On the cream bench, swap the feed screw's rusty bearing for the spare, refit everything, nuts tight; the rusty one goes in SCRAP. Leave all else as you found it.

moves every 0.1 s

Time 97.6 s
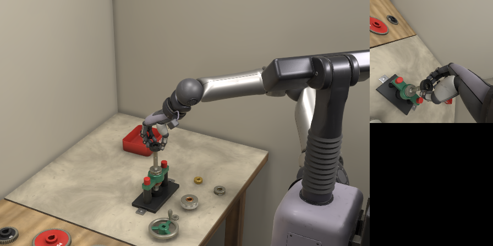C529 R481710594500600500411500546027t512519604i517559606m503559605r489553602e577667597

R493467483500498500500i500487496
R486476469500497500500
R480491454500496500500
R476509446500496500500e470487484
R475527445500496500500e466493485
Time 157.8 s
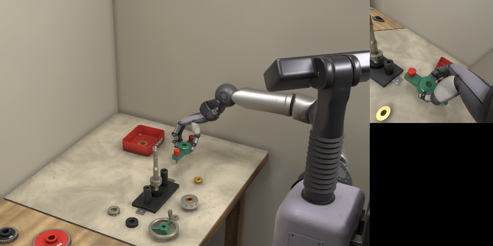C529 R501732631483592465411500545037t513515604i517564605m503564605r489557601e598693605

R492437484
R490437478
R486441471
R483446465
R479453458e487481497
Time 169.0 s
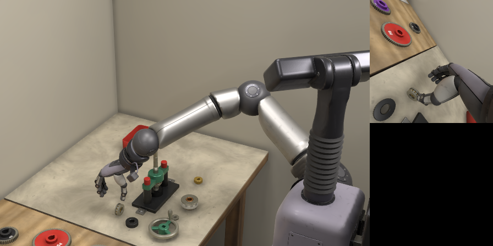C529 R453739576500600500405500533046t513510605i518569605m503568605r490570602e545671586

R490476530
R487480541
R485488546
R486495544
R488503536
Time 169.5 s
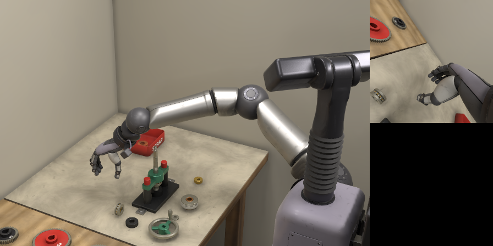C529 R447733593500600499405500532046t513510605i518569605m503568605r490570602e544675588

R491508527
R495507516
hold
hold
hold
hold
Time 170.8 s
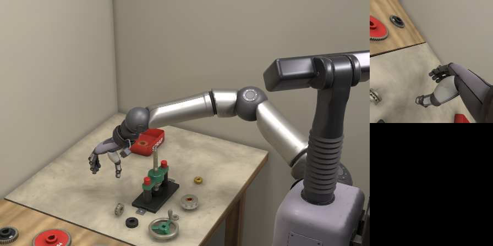C529 R448733591500600500405500533057t513505605i518574606m503574605r490574602e544677588

R517506448e506481494
R516514452e502485493
R512522464e496494494
R507528477e494501496
R504528488e493506498
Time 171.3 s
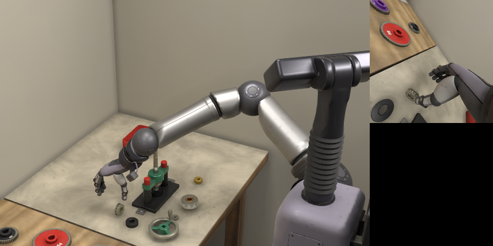C529 R453741575500600500405500533058t513504605i518574605m503574605r490574602e545672586

R501524495e493508499
R498515499
R494508501
R492503503
R491500503
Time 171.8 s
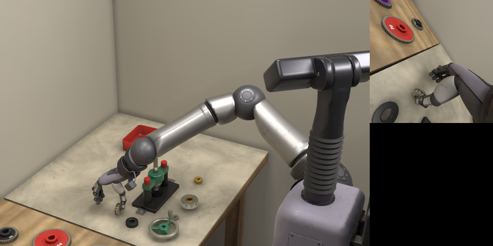C529 R451746575500600500405500532058t513504605i518574605m503574605r490574602e542674585

R491499504
R492499503
R498498500
R504496498
R509495496
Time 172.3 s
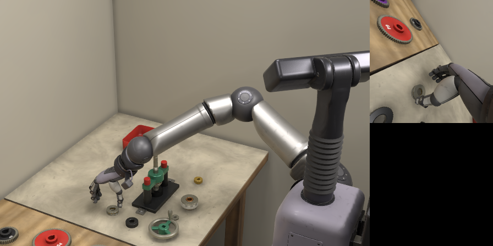C529 R450746576500600500405500532058t513504605i518574605m503574605r490574602e541675585

R511495496
R509497496
hold
hold
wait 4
R500501499t500504500i500496500m500495500r500496500
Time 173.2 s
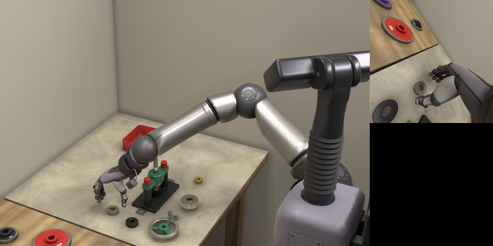C529 R452745575500600500405500533058t513504605i518574605m503574605r490574602e543673585

R500503499
R500505499t500504500i500496500r500496500
R501505498t500504500i500497500r500497500
R501506498t500508500i500496500m500498500
R501508498t500502500i500499500m500499500
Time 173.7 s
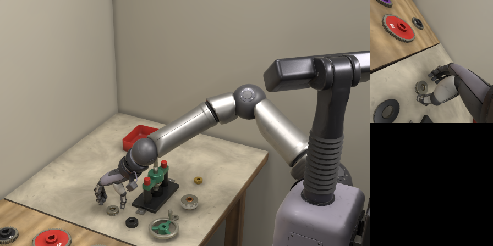C529 R452747575500600500405500533046t513510605i518569605m503569605r490569602e542674585

R500511498t500510499i500493500m500496500
R500513499t500498500i500501500m500501500
R500510499i500501500m500501500
hold
hold
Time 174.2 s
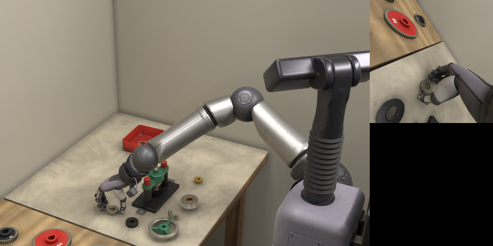C529 R452752575500600500405500533044t513511605i518568606m503569605r490569602e541675585

hold
Rt500504500i500496500m500496500r500496500
Rt500512500i500488500m500488500r500488500
Ri500488500m500488500r500488500
Rt500502500i500498500m500499500r500493500
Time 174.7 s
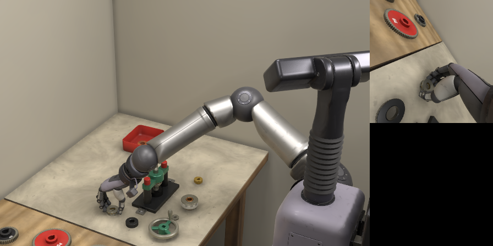C529 R452752575500600500405500532029t513518605i518559606m503560606r490558603e541675585

Rt500507498i500497499m500500499r500496499
R501499499t501516496i499493498m500498499
Rt502520494i499489497m501494498
Rt502517495
Rt502518495i500486497m501492498r500498500
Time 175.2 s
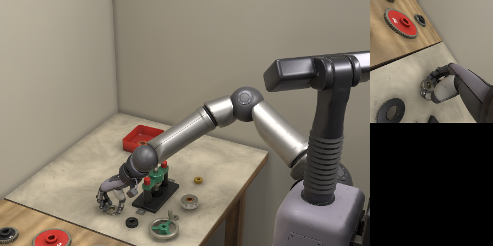C529 R452752575500600500405500532027t513521604i517560605m503561605r490556602e541675585

Rm500492498
R500497499
R500490499t501518495e503499502
R500481499e504496502
R501473499e507492502
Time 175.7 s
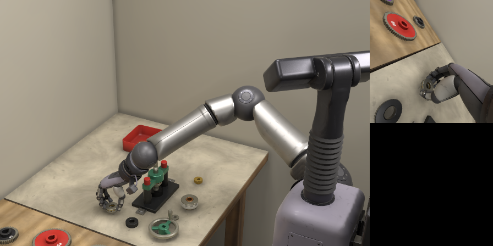C529 R452748575500600500405500533027t513520604i518559606m503561605r490554602e542675585

R502468500500501500500e509488501
R505458501500502500500e513484501
R509450504501503500500e518480502
R516443509501504500500e525478504
R523442513500505500500e531479507
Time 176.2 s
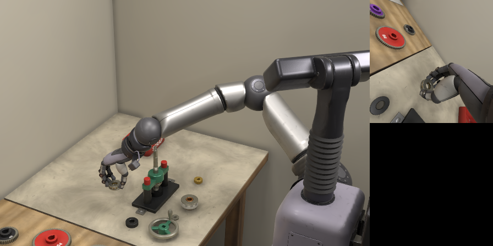C529 R456729578500600500407500536027t513520604i518559606m503561605r490554602e548668586

R530444518500505500500e537481509
R535448521500504500500e541485511
R538455523500504500500e542489512
R539462524500504499500e541494512
R537471523500504499500e538498512
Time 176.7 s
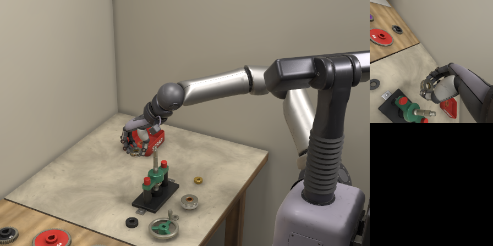C529 R471710587500600500409500542027t513520604i518559606m503560605r490554602e565662591

R534478521
R529487518500503500500
R524495514
R515500508
hold
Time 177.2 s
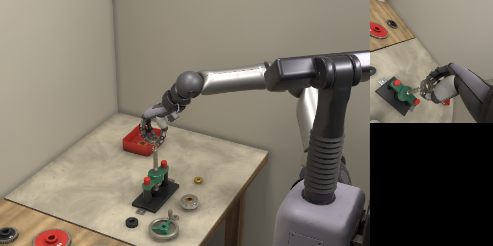C529 R481706594500600500411500545027t513520604i518559606m503560605r490554602e577663595

R502500500
hold
hold
R501505499
R501512499
R501520499
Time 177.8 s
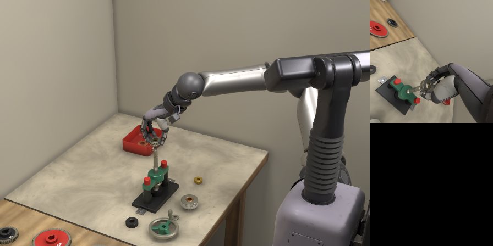C529 R482708594500600500411500545027t513520604i518559606m503560605r490554602e577664595

R500526499
R500533499
R500538498e496511506
R500539498e495512506
R500535499e495511505
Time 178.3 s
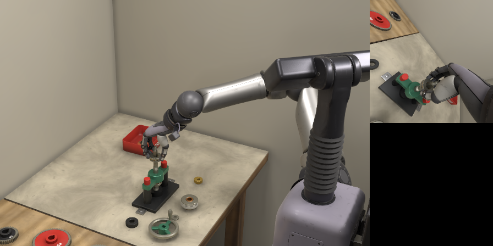C529 R481722594500600500411500545027t513520604i518559606m503560605r490554602e576667597

R501528499e496508504
R501521499e497506503
R500512498e498504502
R500506499
hold
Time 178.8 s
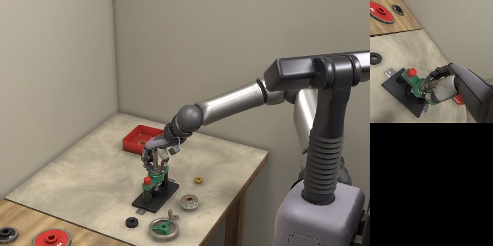C529 R482730594500600500411500545027t513520604i518559606m503560605r490554602e575670598

hold
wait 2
Rt502518495i498487496
hold
R501500500
hold
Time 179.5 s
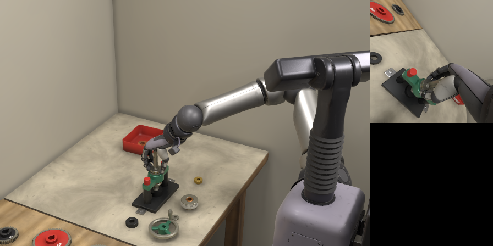C529 R482731594500600500411500545027t514520604i517559605m503560605r490554602e575670598

hold
Rt501514497i500490498m501495499
R500500499t500505499i500497499m500498499
Rt500499500i500501500m500501500r500501500
Rt500498500i500502500m500502500r500503500
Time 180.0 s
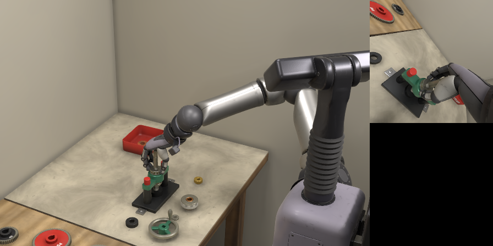C529 R482731594500600500411500545030t514519605i517561605m503561605r490554602e575670598

Rt500497500i500503500m500503500r500504500
Rt500496500i500504500m500504500r500505500
Rt499492500i500507500m500507500r500512500
Rm500505500
Rr500508500
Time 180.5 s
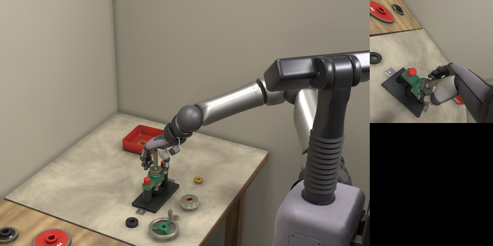C529 R482731594500600500411500545045t513511605i517568606m503568605r490567602e575670598

Ri500501500
R500498499
R500489499
R500478499
R500468499
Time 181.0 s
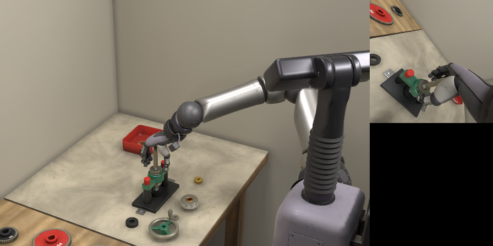C529 R482727594500600500411500545046t513510605i517569606m503568605r490568602e576669598

R500463498
R500461498
R499462497
R495470487e496491494
R489481475500498500500
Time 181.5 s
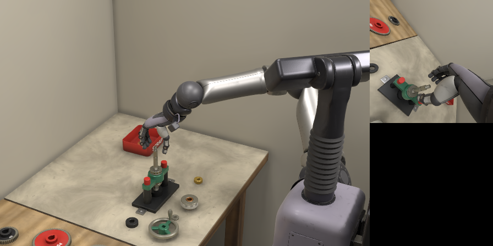C529 R481712592500600500411500545046t513510605i517569606m503568605r490568602e577664595

R482497461500497500500
R478511451501495500500
R476524447500495500500
R477532448500495500500e463496485
R480538455500495500500e464502487
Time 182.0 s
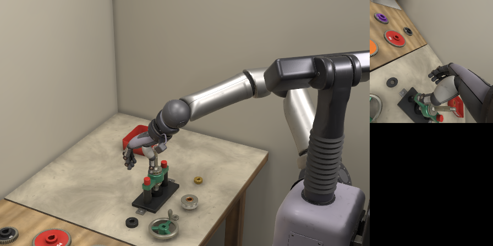C529 R472719573500600500408500539046t513510605i517569606m503568605r490568602e565660589

R483541462500495500500e466506489
R488542471500495500500
R491540479500496500500
R495535487500497500500
R497529492500497500500
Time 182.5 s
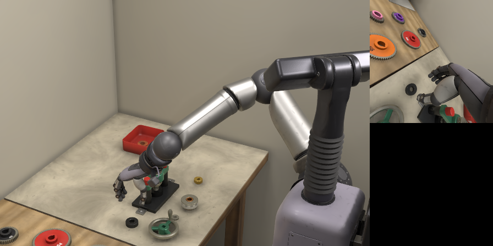C529 R467736563500600500406500533046t513510605i517569606m503568605r490568602e553663586

R499518496
R500509497
hold
R501500499
hold
hold
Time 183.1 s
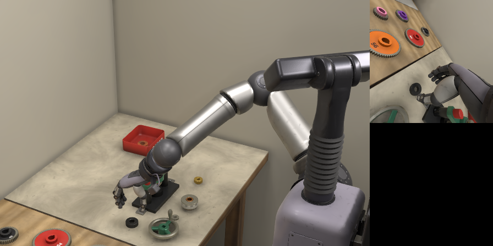C529 R467739562500600500405500532046t513510605i517569606m503568605r490568602e551664586

R500499499
hold
hold
hold
hold
R500499499
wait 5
R500509498
R500519498
R500526499e490513502
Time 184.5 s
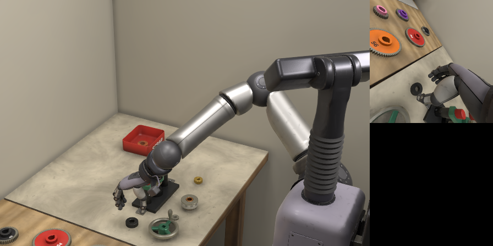C529 R467742562500600500405500532046t513510605i517569606m503568605r490568602e550665585

R500527499
R500523499
R500519499
R500512499
hold
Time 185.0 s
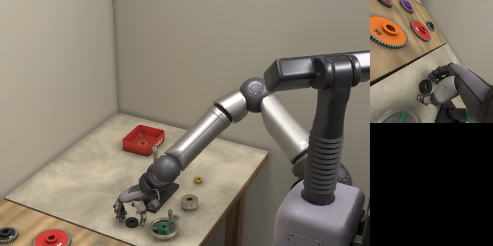C529 R467751562500600500405500532046t513510605i517569606m503568605r490568602e546670586

hold
hold
hold
Rt500509500i500492500m500491500r500492500
Rt500513500i500488500m500488500r500488500
Ri500488500m500488500r500488500
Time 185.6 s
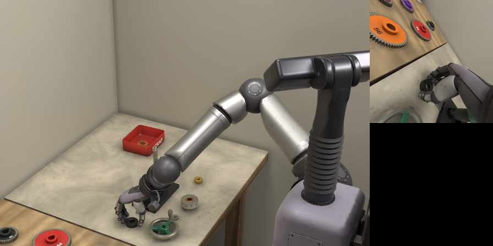C529 R467752562500600500405500532030t513518605i517560606m503560606r490560602e546670586

Rt500502499i500498499m501499499r500494500
Rt500509498i500496499m501498499r500497500
Rt501517496i500493498m501497498
Rt501520495i500490498m500494498
Rt501513497i500492498r500499500
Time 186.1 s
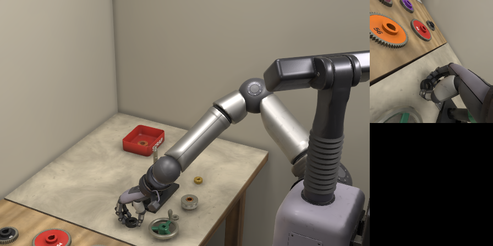C529 R467752562500600500405500532027t513520604i518560605m503561605r490555602e546670586

Ri500491498m500493498r500498500
hold
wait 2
R501494499
R501486499
R501477499
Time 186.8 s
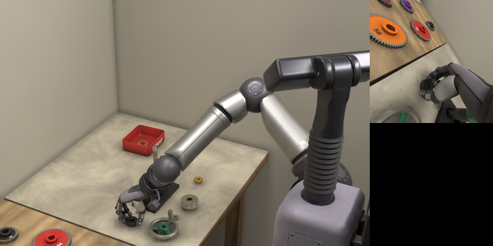C529 R467750562500600500405500532028t513519604i518559605m503560605r490554602e547669586

R501470499500501500500
R502463502500502500500t501514496i499492498
R503453506500503500500t502517496i499491498e520484501
R506446512500504500500t502518495i499489497m500493498e526485504
R510442519500504500500t502519495e530486507
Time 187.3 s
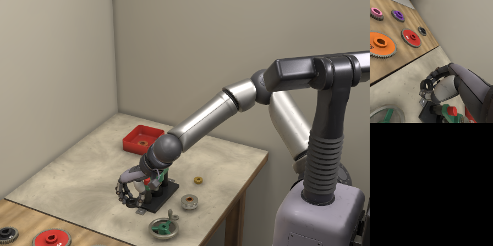C529 R468734564500600500406500535027t513520604i518559605m503560605r490553602e554663586

R514443527500505500500e534489509
R516445534500505500500e535493511
R518452539500505500500
R520458541500504500500
R519467541500504500500
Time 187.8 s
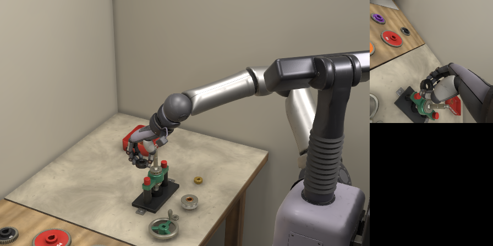C529 R474713579500600500409500541027t514520604i518559605m503560605r490553602e568660590

R519475538
R516483534501503500500
R513492528
R509497520500502500500
R506500511
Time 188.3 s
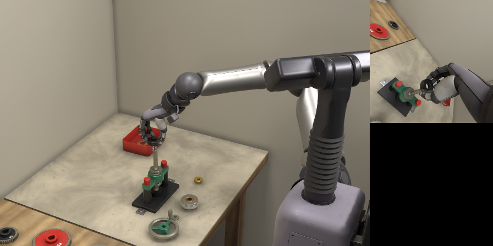C529 R481706593499600500410500545027t514520604i518559605m503560605r490553602e577662594

hold
hold
hold
R500505499e499504503
R500511499e499506504
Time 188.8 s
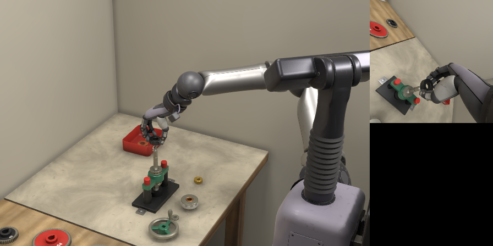C529 R482707594500600500411500545027t514520604i518559605m503560605r490553602e578663594

R500518499e499507504
R500522499e498506503
R500527499e498507504
R500531499e497508505
R500533499e496509505
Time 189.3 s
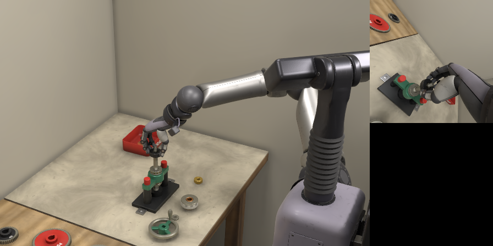C529 R481718594500600500411500545027t514520604i518559605m503560605r490553602e577666596

R500530499t500513497i499492498m501494498e496508504
R500524498e496506503
R500518498e497505502
R500510498
hold
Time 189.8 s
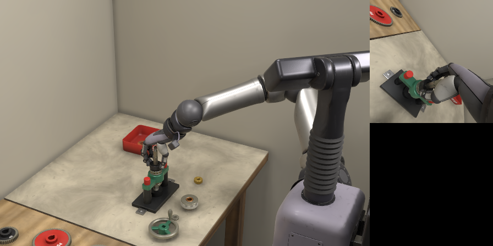C529 R481727594500600500411500545028t513519604i517559605m503560605r490553602e575668597

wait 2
Rt500507498i500496499m500497499
R501500499t501500500i500499500m500499500
Rt500498500i500501500m500501500r500502500
Rt500497500i500503500m500503500r500503500
Rt500496500i500504500m500504500r500505500
Rt500492500i500508500m500508500r500512500
Rt500488500i500512500m500512500r500516501
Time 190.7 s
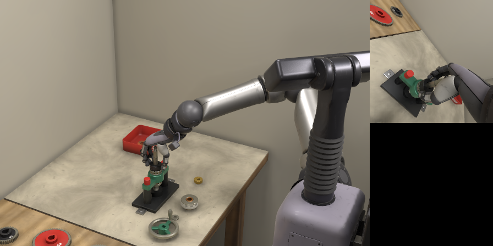C529 R482727594500600500411500545038t513514604i517564605m503565605r490559602e576668597

Rr500514500
Rt499493500r500510500
hold
hold
hold
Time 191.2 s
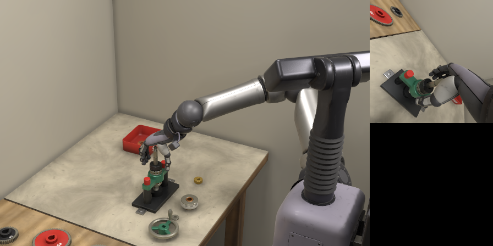C529 R482727594500600500411500545058t513504604i517574605m503575605r490575602e576668597

R499498492499500497500
R498497480497500492500
R498496468494500487500
R497495461493500485500
R505495474494500487500
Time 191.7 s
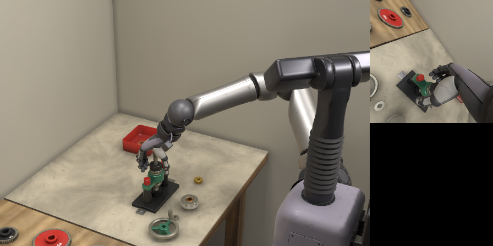C529 R481726584513599493412515545058t512504604i517574605m503575605r490575602e570665594

R518496502496500492500e509504505
R527498530e527513515
R528499550e532519518
R513501544r497489501
R490501516m498489500r498489501
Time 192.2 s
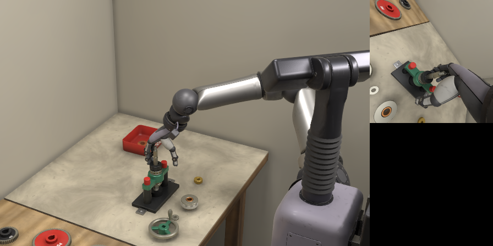C529 R487725595518598490412520543063t512504604i519581605m504577605r490575602e575668598

R476501480i498491501m499493500r499497500
R476500450i499493501m500498500r499501500
R494500455i500497500m500501500r500502500
R518499488i501500500m500501500e515500504
R529498525i500502500e531512514
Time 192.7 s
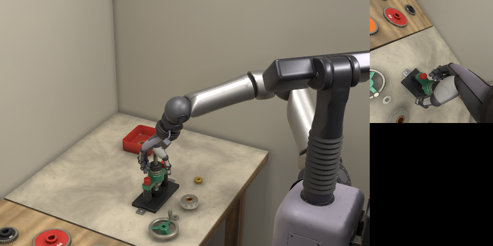C529 R484725584518598491412520544058t512504604i518573605m504574605r492582602e569664594

R528500548e533518517
R513501543r496488501e514512510
R490501515m496489501r498489500e485501498
R476501480i498491501r500497500e468492488
R476500450i499493500m500499500r500501500e469485483
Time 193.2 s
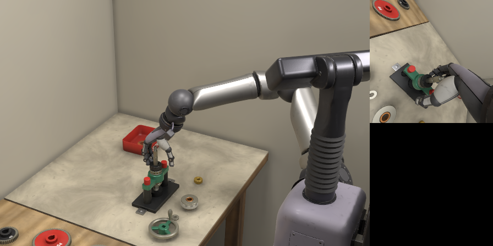C529 R483725592518598491413521544058t512504604i517575605m503574605r489573602e571667596

R495500456i500497500e489488490
R518499488i501500500e515498503
R529498525i500501500e531509513
R528499548i500501500e533517516
R513500543r498488502
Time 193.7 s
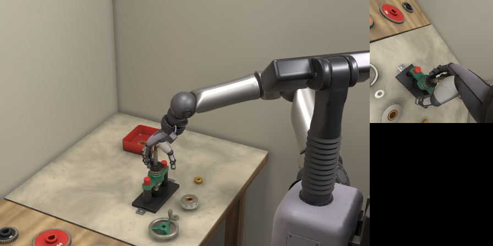C529 R486725592517598491412520543066t512504604i520581605m506583605r490579602e574667596

R490501516m496489501r498489501
R476501480i497491501m498493500r499497500
R476500451i499493501m500498500r499500500
R494500455i500497500m500501500r500502500
R518499489i501500500e516500504
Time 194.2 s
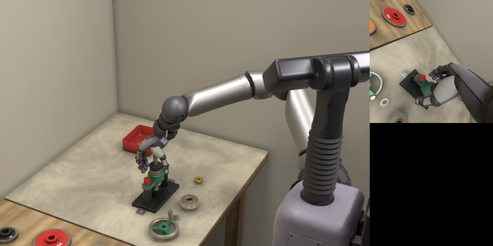C529 R482725583519598491413521544057t512504604i517573605m503574605r489575602e567664593

R530499525m500501500e531512515
R529500548i500502500e533518518
R513501543r498488501
R490502515m498489500r499489501
R476501480i497491501m499493500r500498500
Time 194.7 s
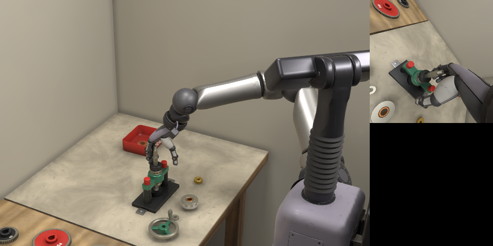C529 R486725595518598490412520544060t512504604i518578605m504575605r490573602e574668597

R476500451i499493501m500498500
R494500456m499500500r500502500e489489490
R518499488i500499500m500501500e515500504
R529499525i500501500e531511514
R529499548e533517517
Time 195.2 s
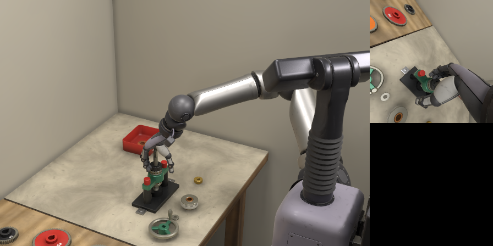C529 R485725587517598491412519543061t512504604i517573606m506580605r493586601e571665595

R513501543r496489501
R490502516i499499500m496489501r498489501
R475501492i497491501r499498500
R474500485i499493500m500498500
Ri500497500r500502500
